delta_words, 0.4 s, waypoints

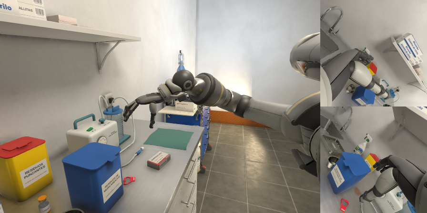R -77 206 567, -37 93 -6, -92 -37 -14, 76, tips 13 -5 104, 18 84 106, 4 84 105, -11 84 102, -23 84 88. L -147 -56 137, -11 3 99, 96 -26 11, 81, tips 13 10 103, 18 -89 104, 3 -89 105, -11 -90 102, -24 -88 86. Camera 459, -1 26 96, 100 3 0

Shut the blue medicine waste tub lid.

R right 1 up 2 away 2 tipaway 0 open 1t500499500i500500500m500499500r500500500l500500500 L right 0
